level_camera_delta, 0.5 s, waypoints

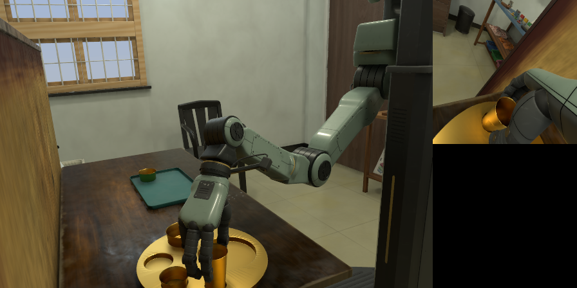R -27 391 583, 0 100 0, -43 0 -90, 66, tips 19 13 149, 31 98 150, 8 98 150, -13 49 73. Base. Camera 1185, -1 25 97, 100 5 0

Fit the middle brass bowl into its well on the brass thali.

R500489500500500500504t500498500i500502500m500502500r500499506 B500500500
